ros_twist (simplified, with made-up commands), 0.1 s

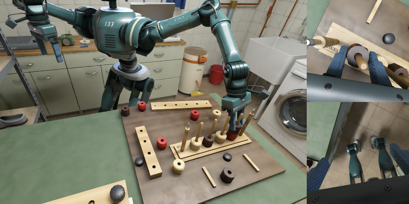R 416 21 268, 0 0 -100, 0 -100 0, 110. L 153 757 107, 14 35 -93, 93 -36 0, 38. Base. Camera 706 734 544, -66 -44 -61, -58 81 4

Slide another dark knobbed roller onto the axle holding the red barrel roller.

right_twist: {linear: {x: 0.000, y: 0.000, z: 0.000}, angular: {x: 0.00, y: 0.00, z: 0.00}}
right_gripper: {position: 0.110}
left_twist: {linear: {x: 0.000, y: 0.000, z: 0.020}, angular: {x: 0.00, y: 0.00, z: 0.00}}
left_gripper: {position: 0.053}
cmd_vel: {linear: {x: 0.000, y: 0.000}, angular: {z: 0.00}}
